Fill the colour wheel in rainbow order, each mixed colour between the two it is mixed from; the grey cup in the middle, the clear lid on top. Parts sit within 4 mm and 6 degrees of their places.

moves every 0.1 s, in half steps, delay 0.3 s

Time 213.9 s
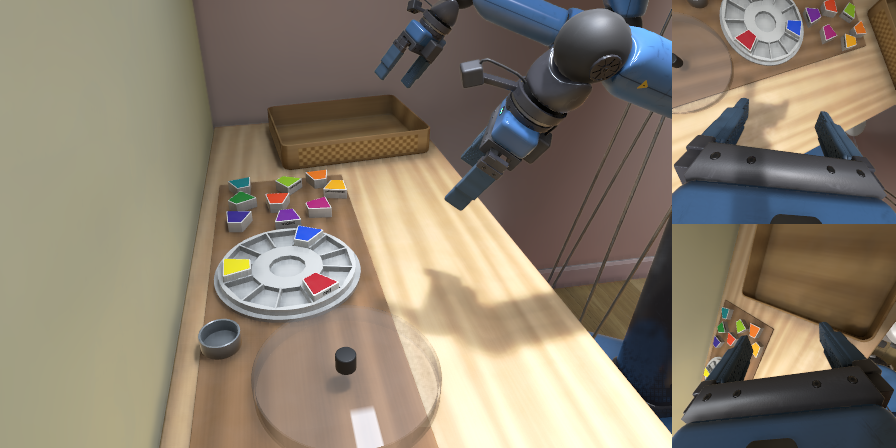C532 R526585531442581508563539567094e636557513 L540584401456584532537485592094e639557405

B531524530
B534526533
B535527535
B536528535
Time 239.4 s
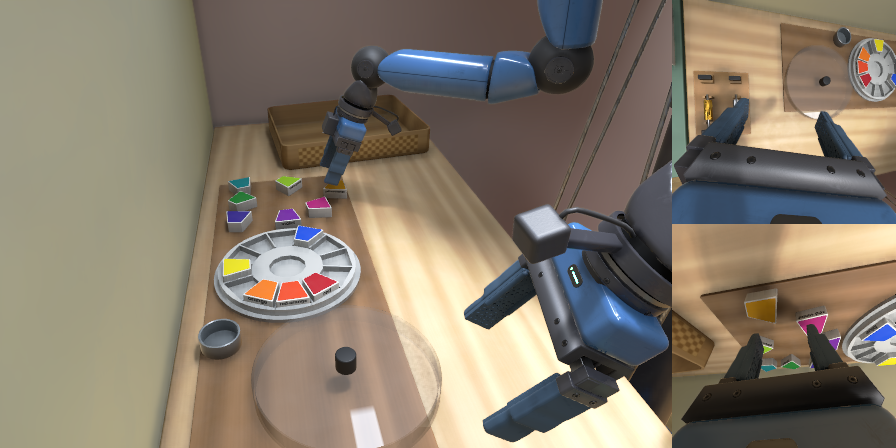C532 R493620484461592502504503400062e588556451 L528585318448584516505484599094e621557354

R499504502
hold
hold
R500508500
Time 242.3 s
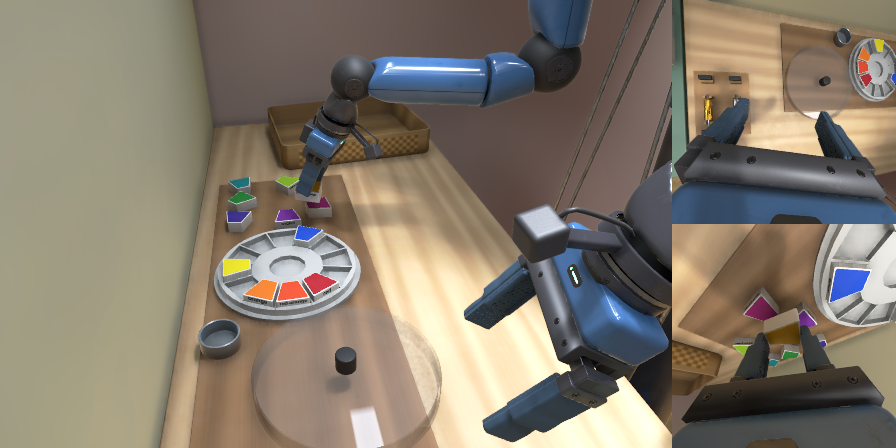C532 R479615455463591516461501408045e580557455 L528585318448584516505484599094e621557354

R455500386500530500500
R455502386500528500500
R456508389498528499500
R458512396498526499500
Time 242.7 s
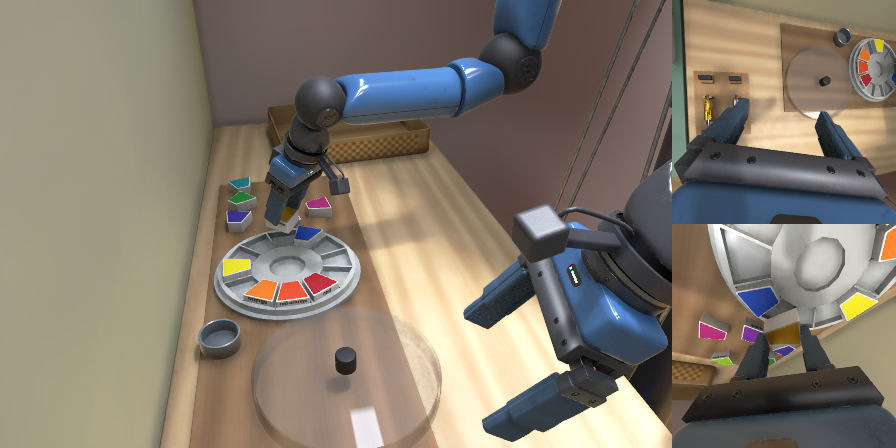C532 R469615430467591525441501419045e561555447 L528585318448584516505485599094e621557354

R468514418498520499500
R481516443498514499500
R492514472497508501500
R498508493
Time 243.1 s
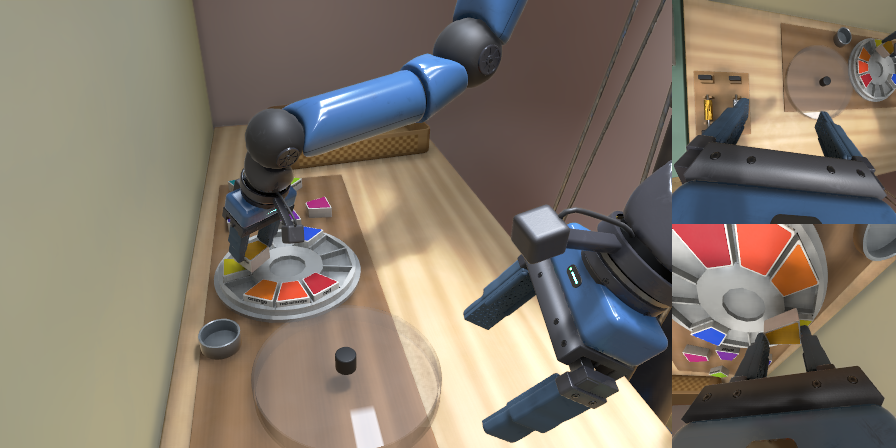C532 R460618407473591530427501432045e542545431 L528585318448584516505484599094e621557354

R501504503500500500500
R501502503
hold
hold
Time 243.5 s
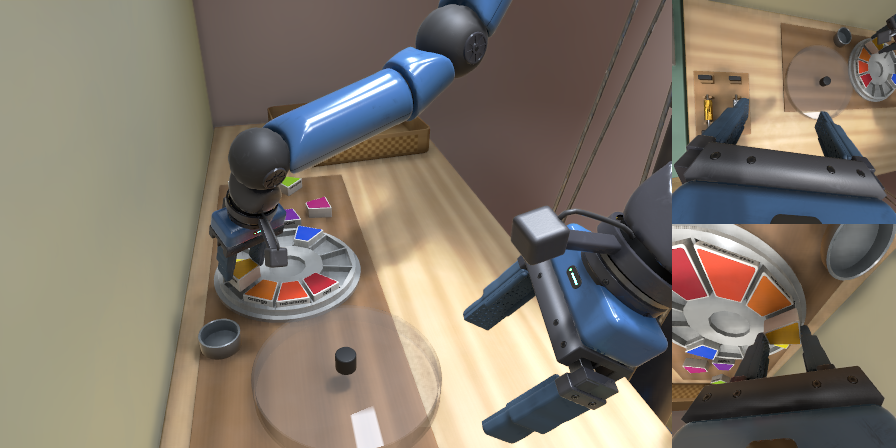C532 R459620404473591531425500434045e538542428 L528585318448584516505484599094e621557354

hold
R499504502
R499510504500498500500
R499514504
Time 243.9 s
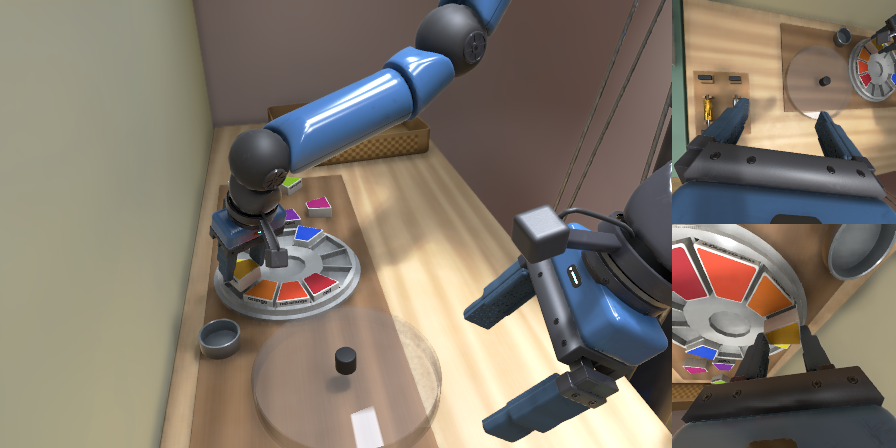C532 R459620404473591531425500434045e538542428 L528585318448584516505484599094e621557354

R499518502
R500520500
R501518498
R501512498
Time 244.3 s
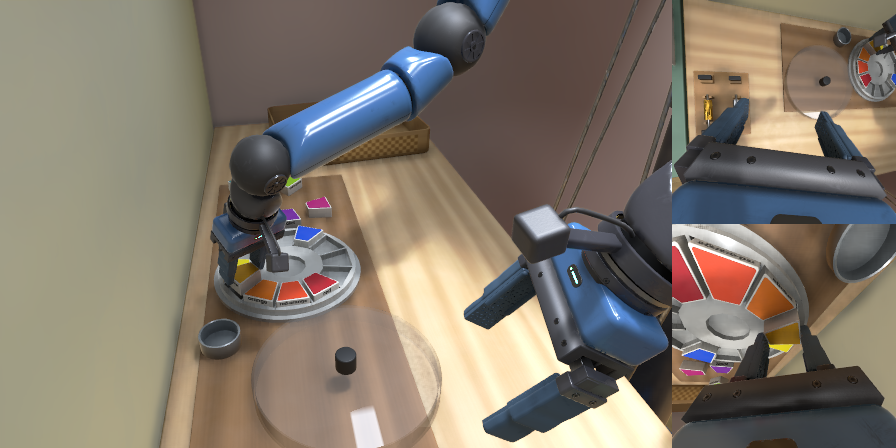C532 R458624405473591531425500434045e537541427 L528585318448584516505484599094e621557354

R500508500
hold
hold
hold
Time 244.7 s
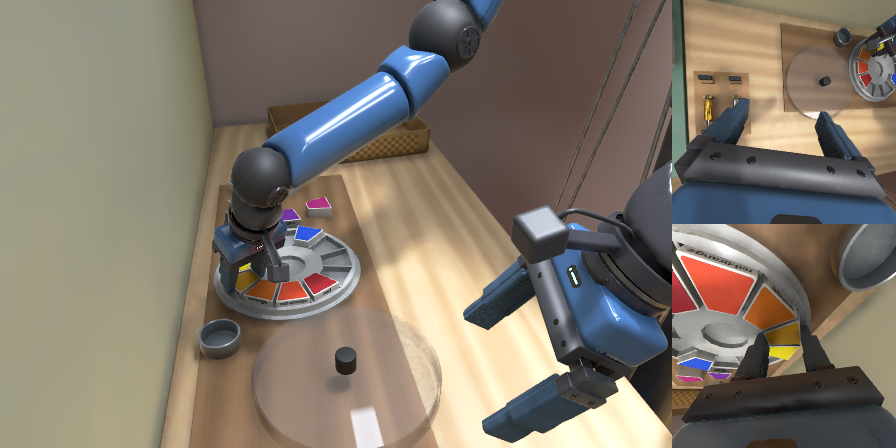C532 R458627404473591531425500434045e535540426 L528585318448584516505484599094e621557354

hold
R502502501500500500514
hold
hold
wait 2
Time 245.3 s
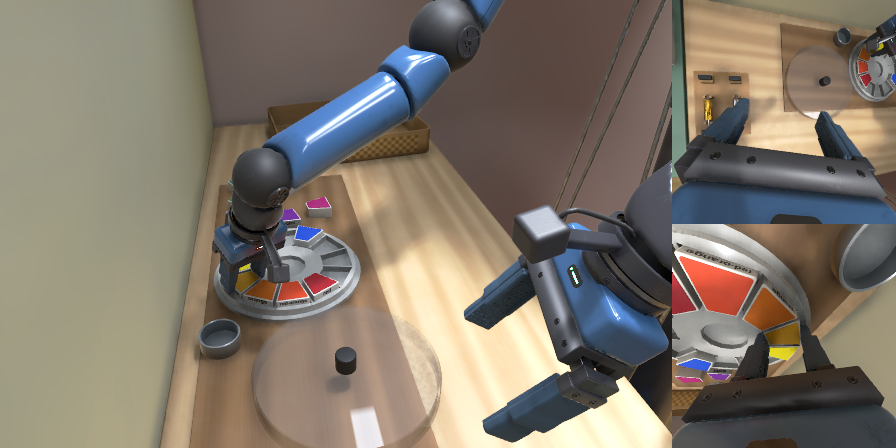C532 R458627404473591531425500434045e535540426 L528585318448584516505484599094e621557354

hold
R500492500
R500482500
R499474508501496496500
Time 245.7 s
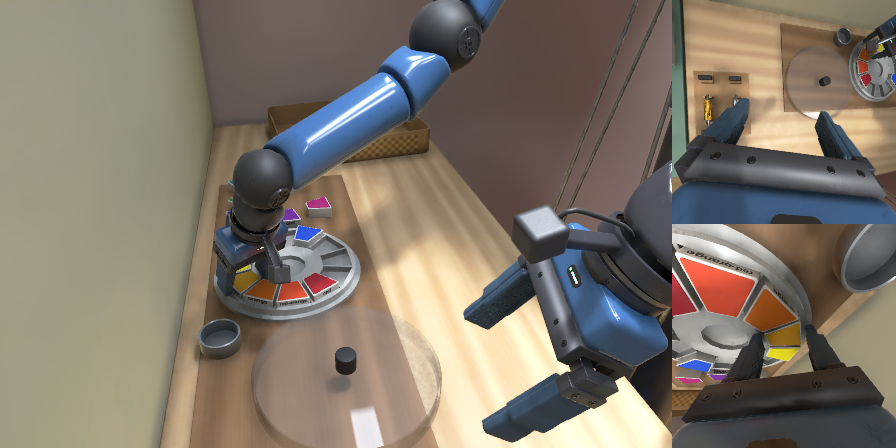C532 R458627404473591531425500434059e535540426 L528585318448584516505484599094e621557354

R503466522504490493500
R505464550509476484503
R509466583515460473500
R510472606517448466500
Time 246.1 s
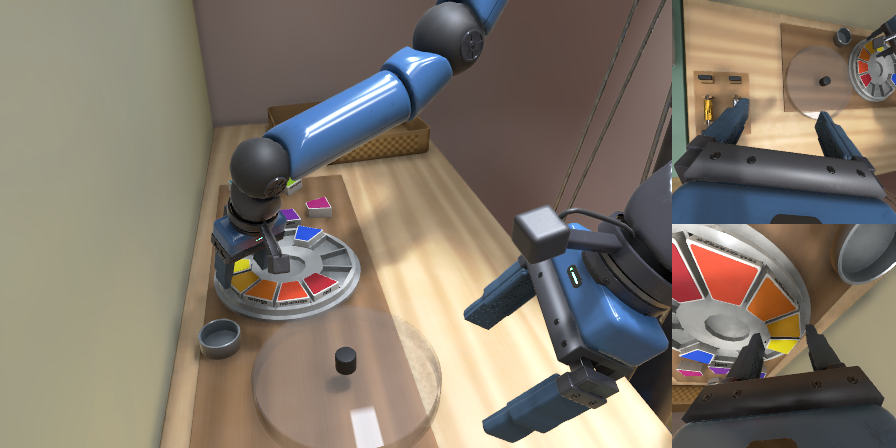C532 R459621406474592531428503431059e538543429 L528585318448584516505484599094e621557354

R512486619515440461500
R512494626512436458500
R512498624510434457500
R512500624507434458500
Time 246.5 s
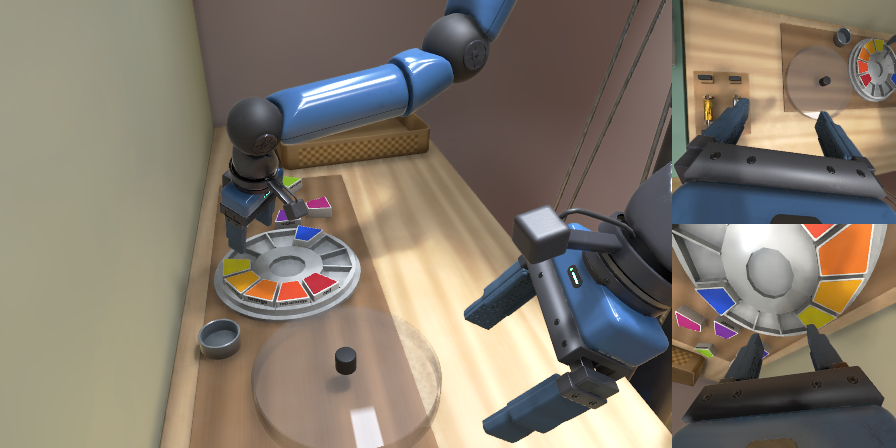C532 R461616428485593533462525411062e542547439 L528585318448584516505484599094e621557354

R512500624501434458500
R512502624497432459500
R512504626494432460500
R512512624491432463500
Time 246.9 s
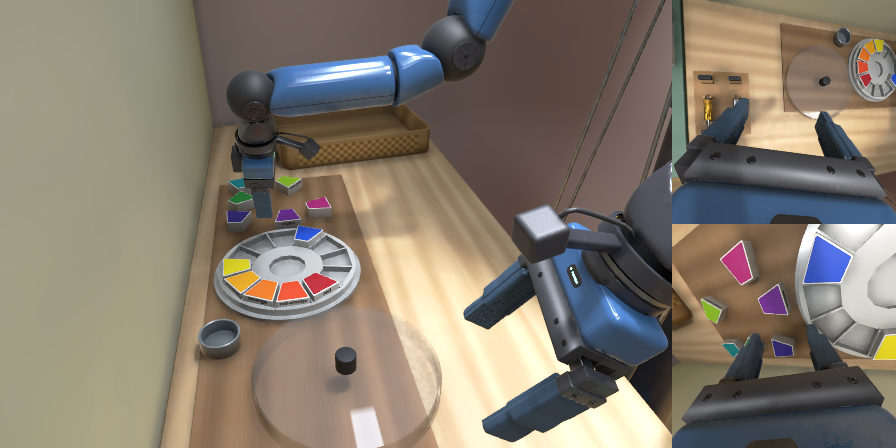C532 R464616456499595532518531407062e543549449 L528585318448584516505484599094e621557354

R511520621488432467500
R510526604486442472500
R506528578488456479500
R503524547494470487500
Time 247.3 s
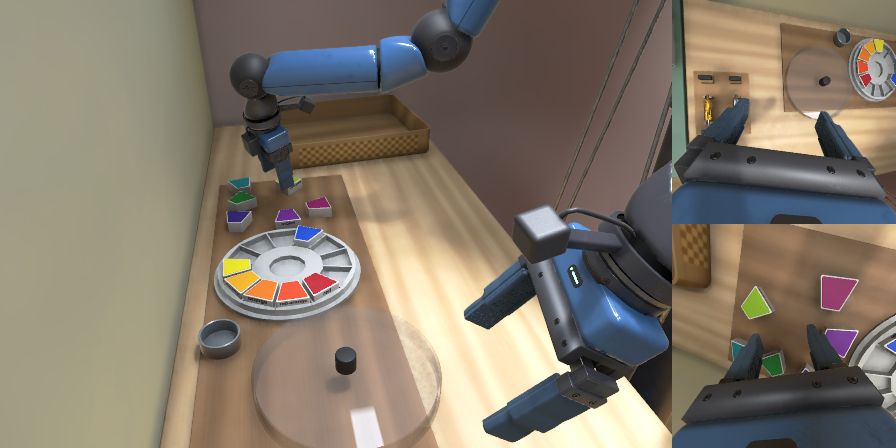C532 R467619483511596527569512428062e539547459 L528585318448584516505484599094e621557354

R502516520497486495500
R501508504
R500502500
hold
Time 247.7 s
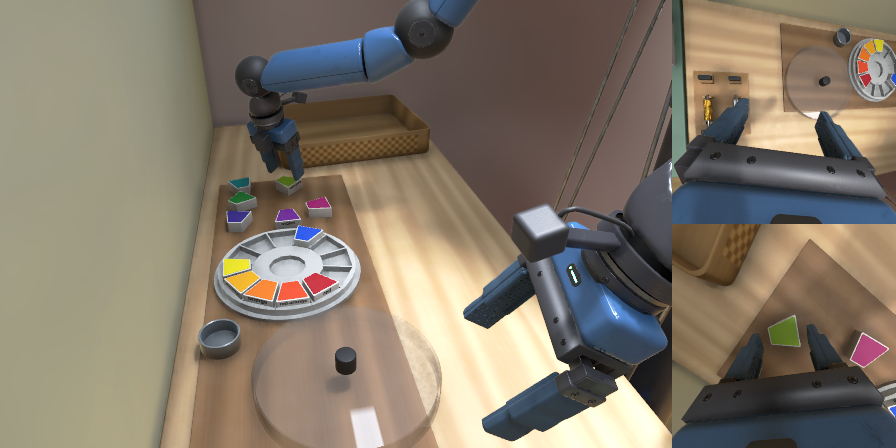C532 R468623495515596523584500446062e534544465 L528585318448584516505484599094e621557354

hold
hold
R500508500
R500514500
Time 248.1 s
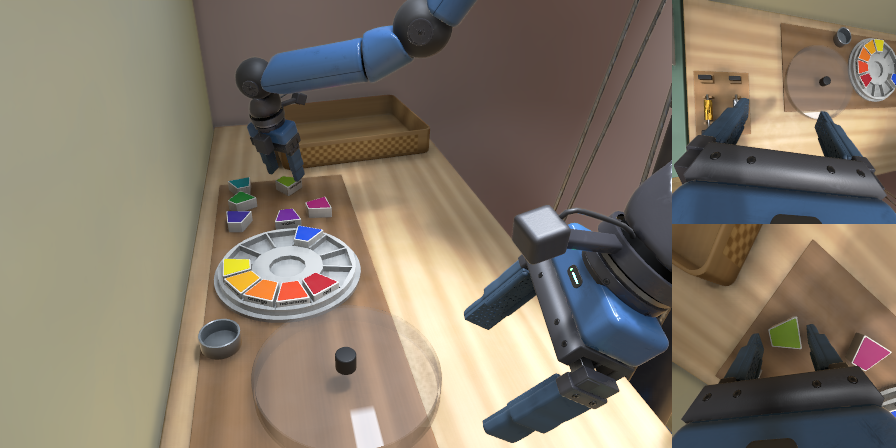C532 R468624495515596523584500446062e533544465 L528585318448584516505484599094e621557354

R500518500
R500518500
R500512500
R500508500500500500479
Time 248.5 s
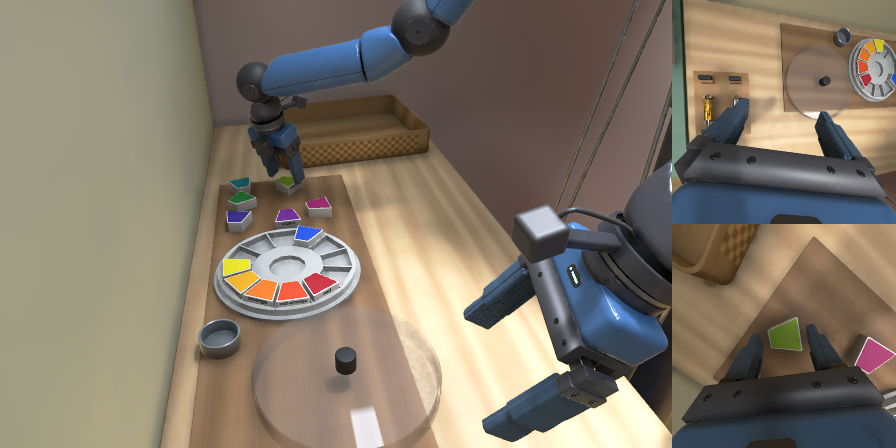C532 R468627495515596523584500446062e532543465 L528585318448584516505484599094e621557354

hold
hold
hold
hold
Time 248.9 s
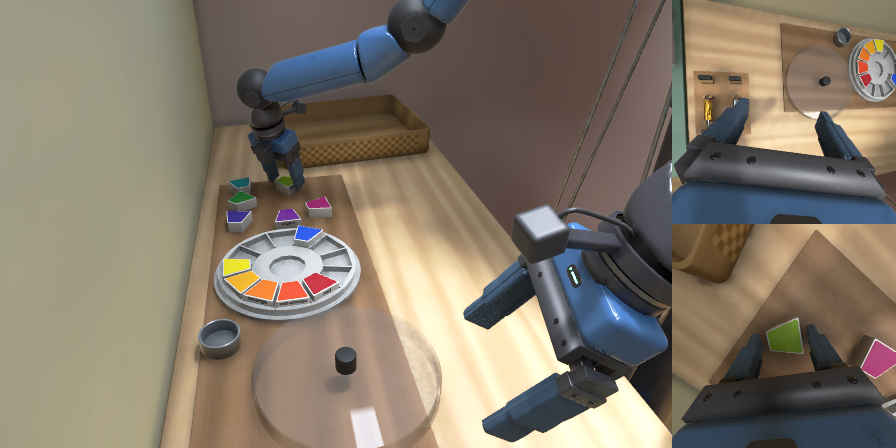C532 R468629495515596523584500446062e531542466 L528585318448584516505484599094e621557354

hold
R500498500
R500486500500500500495
R500472500
R503462499
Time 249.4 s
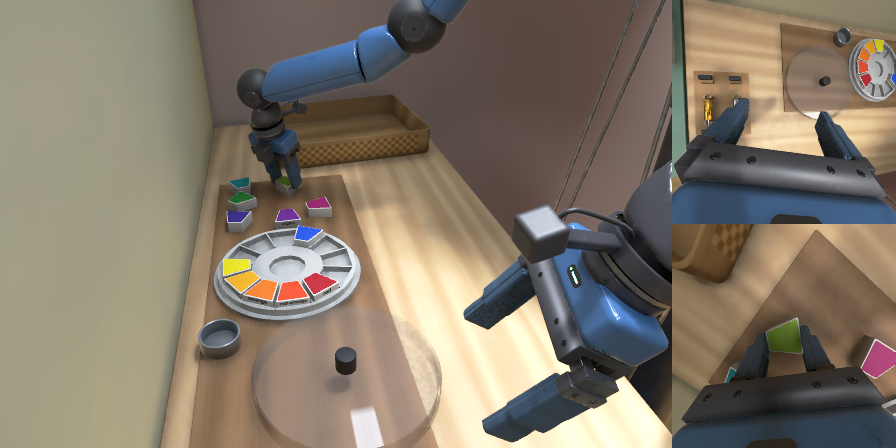C532 R468629495515596523584500446045e531542466 L528585318448584516505484599094e621557354

R501456496500502500500
R499454489500514500500
R497460478500528500500
R493474462500544500500
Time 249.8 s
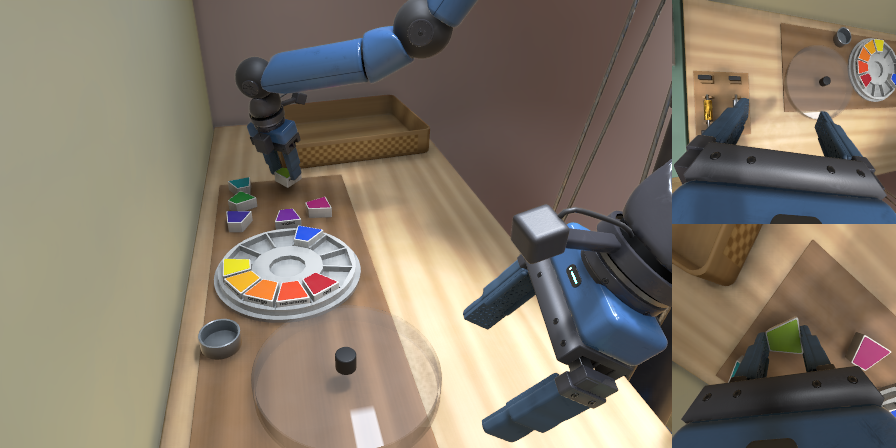C532 R468621495515596523584500445045e534544465 L528585318448584516505484599094e621557354

R491488449500558500500
R491496443500566500500
R490498440498570499500
R491498438498570499500
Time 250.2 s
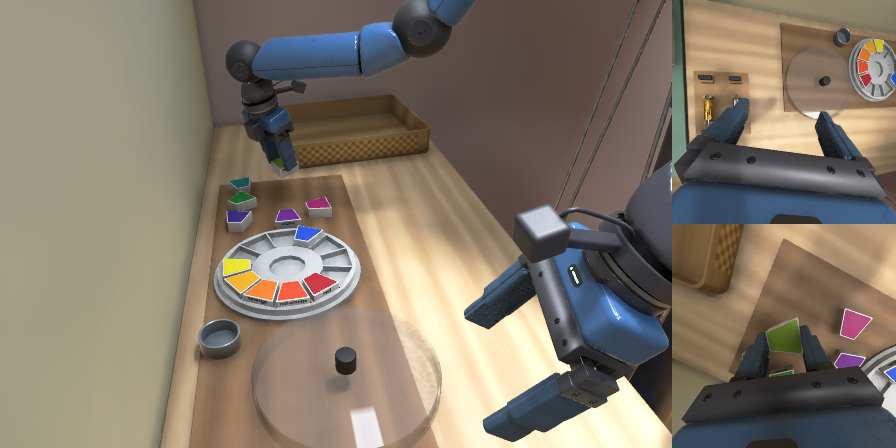C532 R467615487521596518562501422045e531543463 L528585318448584516505484599094e621557354

R492498441500570500500
R492500441500570500500
R490500440500570500500
R490498440499570502500
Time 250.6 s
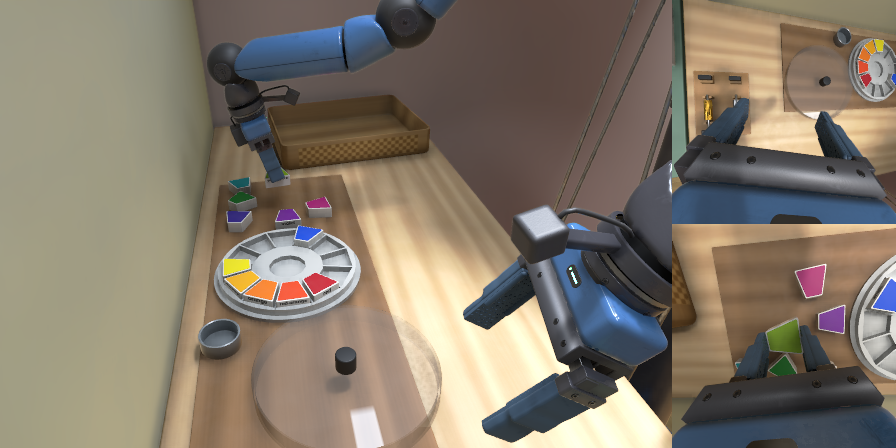C532 R464615474527596504513500401045e525538462 L528585318448584516505484599094e621557354

R490498440499572502500
R490500440498570499500
R490500440498570499500
R490500440500570500500
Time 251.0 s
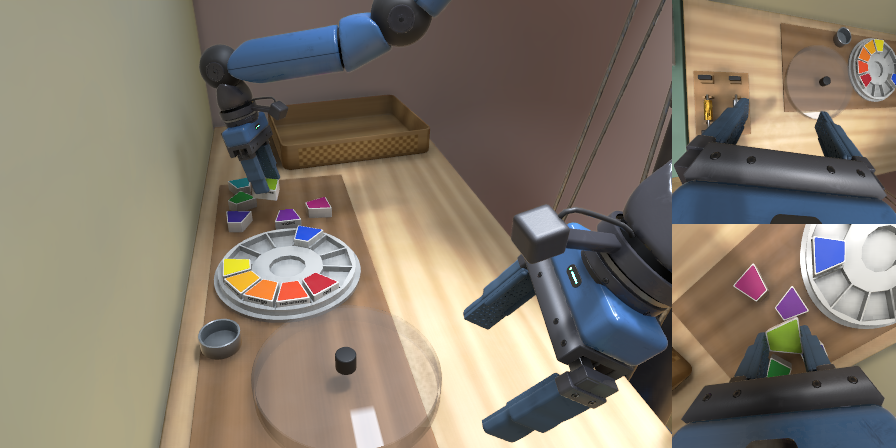C532 R462615460525596490460500408045e524538460 L528585318448584516505484599094e621557354

R490498440500570500500
R492498441500572500500
R490500440499572502500
R490500440499570502500
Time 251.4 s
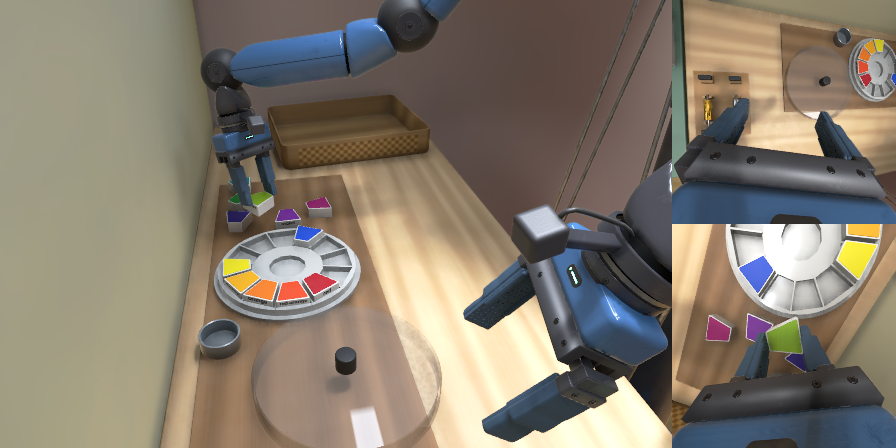C532 R460615447517596478419500441045e528541457 L528585318448584516505484599094e621557354

R492502441500570500500
R491508443500568500500
R490512446498564499500
R493516458498550499500
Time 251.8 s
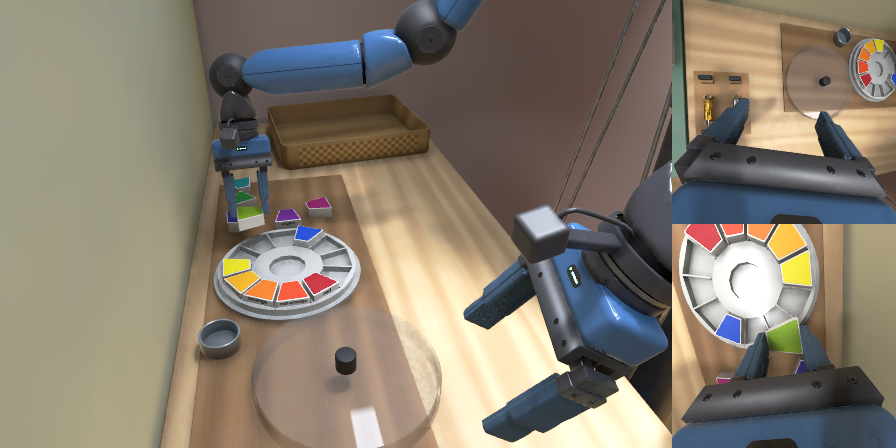C532 R457616433502596473400500492045e535545453 L528585318448584516505484599094e621557354

R495518471500534500500
R498516487500520500500
R499510496
hold
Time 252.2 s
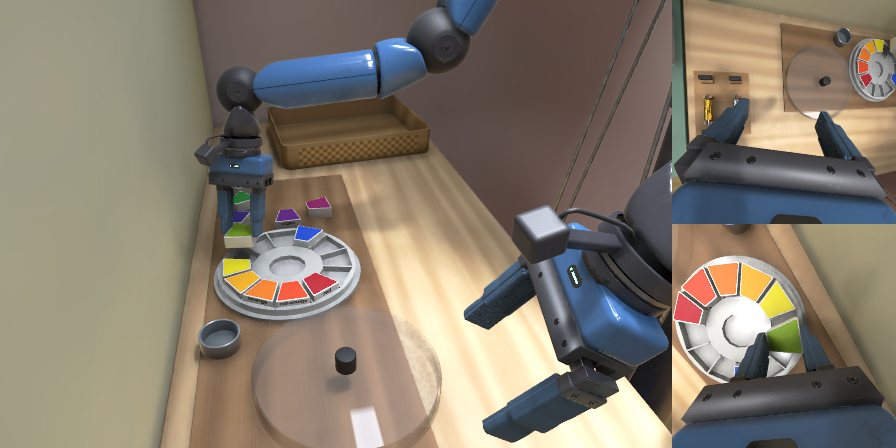C532 R455619424492596474404500530045e538547449 L528585318448584516505484599094e621557354

hold
hold
hold
hold
R502506501
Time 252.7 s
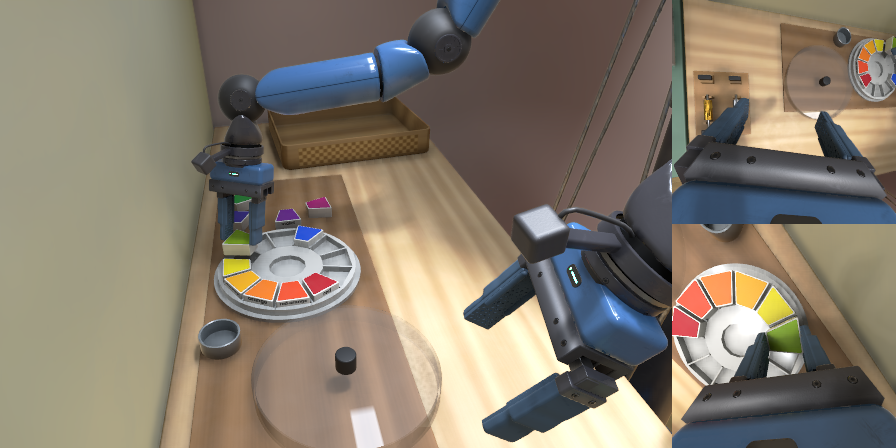C532 R455620423491596474405500533045e538547449 L528585318448584516505484599094e621557354

R501512503
R499516502
R498518499
R500520500
R500518500
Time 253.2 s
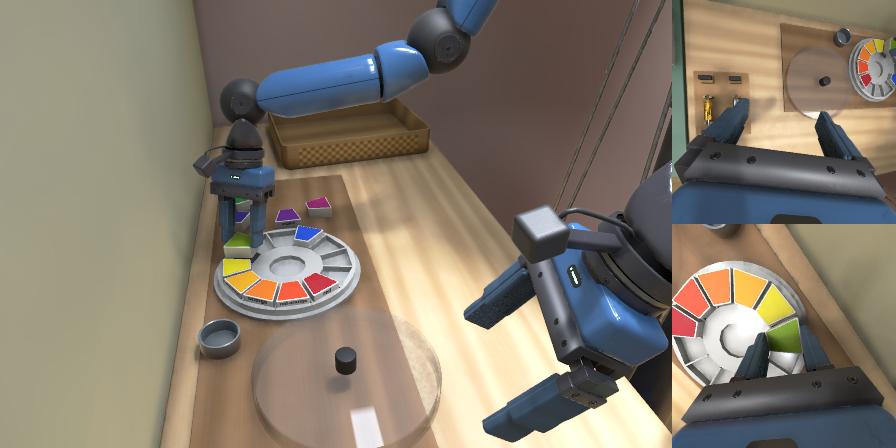C532 R455623423491596474405500533045e537546449 L528585318448584516505484599094e621557354

R500512500
R500508500
R502504501500502500500
hold
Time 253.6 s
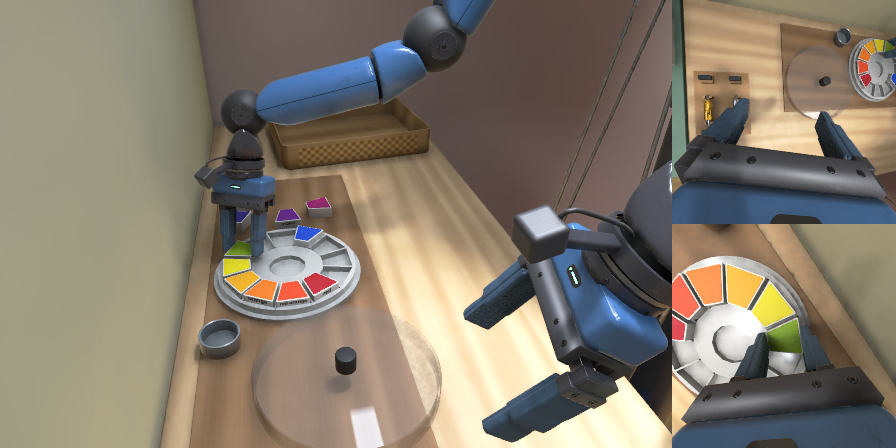C532 R455627423491596474405500533045e536545449 L528585318448584516505484599094e621557354

R502502501500500500500
hold
R502502501500500500514
hold
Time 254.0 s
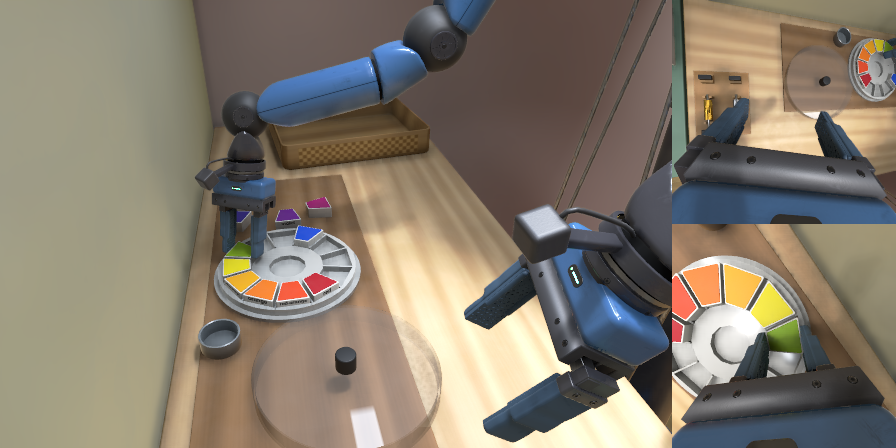C532 R455627423490596474406500533045e536546449 L528585318448584516505484599094e621557354

hold
hold
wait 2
R500498500
R500488500
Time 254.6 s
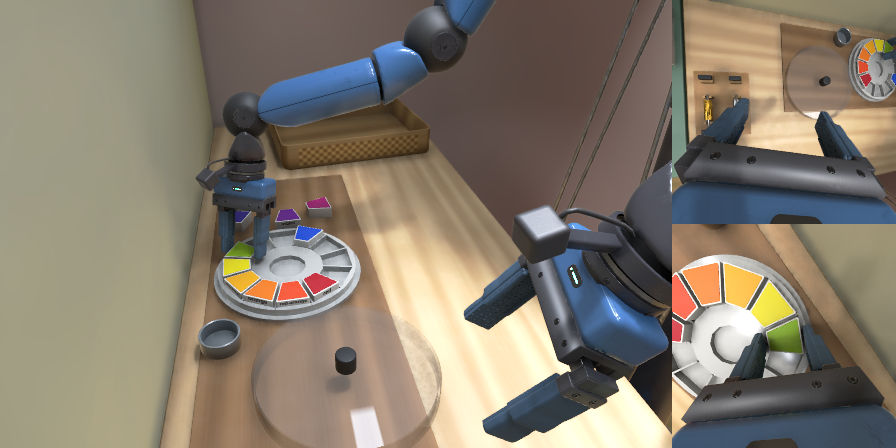C532 R455627423491596474406500533059e536546449 L528585318448584516505484599094e621557354

R499476502
R497466510505494504500
R495462522512488508503
R490464543522478516500
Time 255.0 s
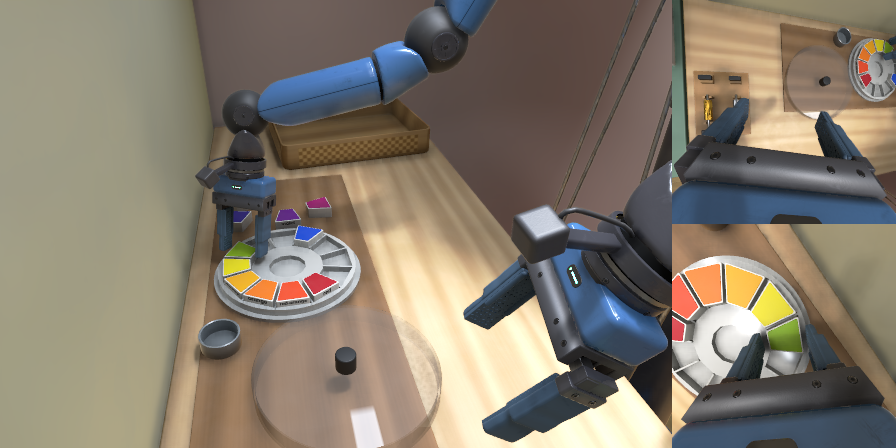C532 R455625424490596474406500533059e537546449 L528585318448584516505484599094e621557354

R485466565533466521500
R482478580541458524500
R480490586547454524500
R480496586550452521500
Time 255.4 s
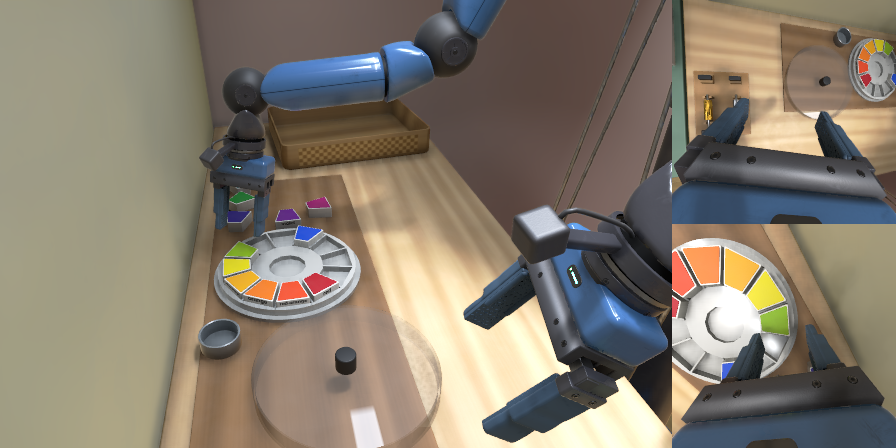C532 R453617433483598488402485515062e542549450 L528585318448584516505484599094e621557354

R478498586551450517500
R478504587553450513500
R478508587554450509500
R481514584554452507500
